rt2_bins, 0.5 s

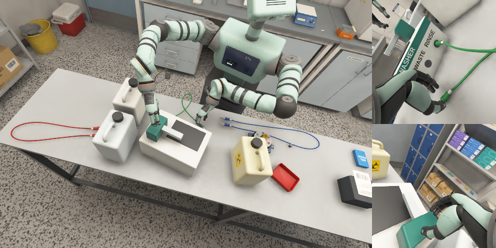R 660 -158 232, -8 19 -98, 85 52 3, 36, tips 13 15 105, 20 63 105, 5 63 105. L 451 -25 45, 5 18 -98, -96 28 0, 28, tips 13 -19 104, 20 -60 105, 5 -60 105. Base. Camera 991 81 853, -50 -18 -85, -48 87 11

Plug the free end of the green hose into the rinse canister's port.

0 128 128 128 128 128 128 142 128 128 128 128 128 128 128 128 128 131 128 105 129 127 127 167 128 128 128 128 128 128 128 128 128 128 128 128
